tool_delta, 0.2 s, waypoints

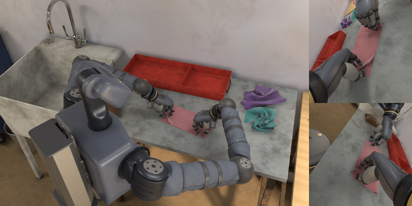R 150 1126 994, 1 100 -1, -85 2 52, 7, tips 15 31 124, 15 63 125, 6 44 72, -10 41 64, -22 40 58. L -11 1123 1107, -1 100 0, -98 -1 -21, 6, tips 16 -32 124, 16 -63 124, 7 -44 73, -10 -41 65, -21 -40 59. Base. Camera 1141, -4 68 73, 100 6 0

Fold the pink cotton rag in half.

R500500502500500500501t500499500i500500500m500500500r500500501l500500500 L503496500500500500499t499500501i500500501m500500501r500500501l500500501 B500500500
